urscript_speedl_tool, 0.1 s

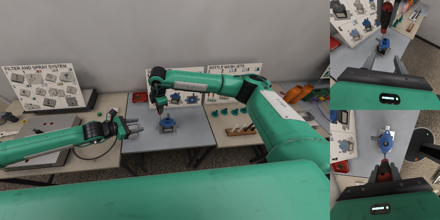R -29 523 407, 0 100 0, 41 0 -91, 33. L -139 552 319, 74 50 45, 53 -2 -85, 55. Base. Head -5 53. Camera 1622, 0 80 60, 100 0 0

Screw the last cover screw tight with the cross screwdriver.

speedl(in_tool([0.003, 0.013, 0.002, 0.03, 0.01, -1.94]), a=5) # right
rq_move(255) # right
speedl(in_tool([0.000, 0.000, 0.000, 0.00, 0.00, 0.00]), a=5) # left
rq_move(127) # left
set_base([0.000, 0.000, 0.00])
set_head([0.00, 0.00])
